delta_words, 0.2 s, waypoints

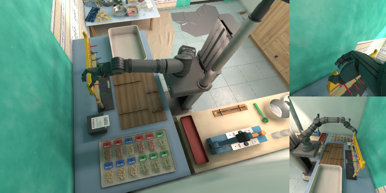R -274 633 384, -48 78 -40, -73 -9 68, 35, tips 12 16 105, 18 63 106, 4 64 106. Base. Camera 1001, 3 90 44, 100 -3 0

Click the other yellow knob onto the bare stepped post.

R right 1 up 4 away 1 tipaway 7 ccw 10 tipright 2 open 1t500499500i500500500m500500500
